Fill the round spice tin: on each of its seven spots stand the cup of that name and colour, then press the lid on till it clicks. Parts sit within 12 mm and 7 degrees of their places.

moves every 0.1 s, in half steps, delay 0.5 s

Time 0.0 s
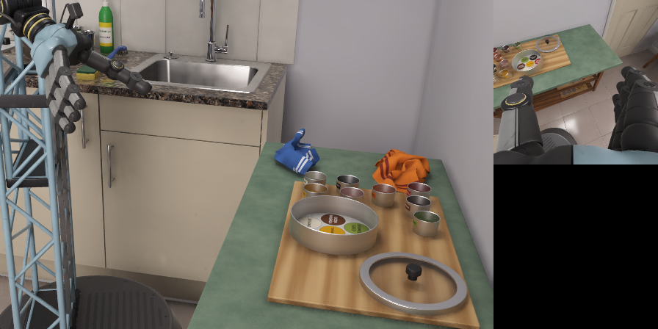C522 R439574516573554459447507416152t500408676i530590678m500590678r470590678e443441510

hold
R500504500
R500514500e500516500
R500530500e500530500
R501544502e500544500
R500554500e499554498
R500548500e499548498
R500538500e500538500
R500536500e500536500
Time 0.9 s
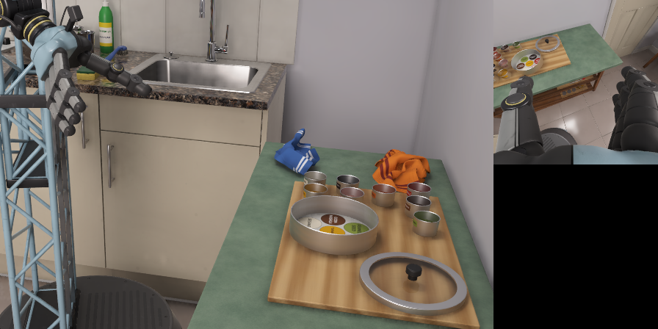C522 R439576516573554459447507416152t500408676i530590678m500590678r470590678e443442509

R500532503e500532503
R500540500e500540500
R500542500e500542500
R500540500e500540500
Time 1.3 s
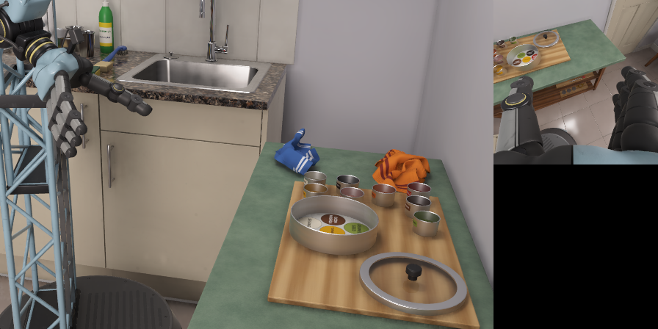C522 R439587516573554459447507416152t500408676i530590678m500590678r470590678e442452509

R500538500e500538500
R498538501e500538500
R501534502e501534502
R500522500e504522502
